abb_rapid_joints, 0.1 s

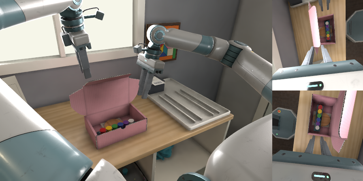R joints 98 28 -80 96 103 -91 -22, 610 -62 158, 0 22 -98, 100 3 1, 23. L joints 125 34 -102 90 114 -84 -33, 650 162 288, 20 -15 -97, -98 -5 -19, 32. Torso joints 518. Base. Camera 12 301 534, 78 -43 -46, -48 -88 1
T_ROB_R: MoveAbsJ [97.9,28.3,-79.8,96.0,102.5,-91.0,-21.9], vmax, fine, tool0;
T_ROB_R: g_MoveTo 23.5;
T_ROB_L: MoveAbsJ [124.7,34.3,-102.1,90.2,113.8,-84.2,-33.5], vmax, fine, tool0;
T_ROB_L: g_MoveTo 31.7;
Set_torso [518.0];
Set_base [0.0,0.0,0.0];

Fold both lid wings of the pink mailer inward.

T_ROB_R: MoveAbsJ [101.5,29.1,-77.8,89.7,105.3,-94.9,-27.4], vmax, fine, tool0;
T_ROB_R: g_MoveTo 33.5;
T_ROB_L: MoveAbsJ [120.6,37.9,-101.5,80.4,118.9,-89.2,-45.4], vmax, fine, tool0;
T_ROB_L: g_MoveTo 35.5;
Set_torso [519.1];
Set_base [0.0,-0.2,0.0];
